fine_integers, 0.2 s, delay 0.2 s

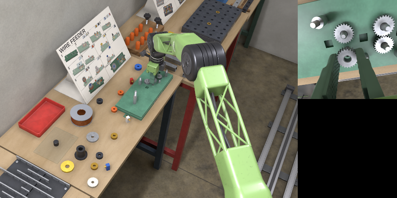R 1064 -267 54, 0 0 -100, 56 -83 0, 28. Base. Camera -18 574 1352, 55 -42 -72, -53 -85 9
106437,-26736,5384,-30041,-9187,-3,2806,0,0,0

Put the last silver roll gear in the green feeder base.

106432,-26745,4468,-30041,-9187,-2,1702,-3,6,1
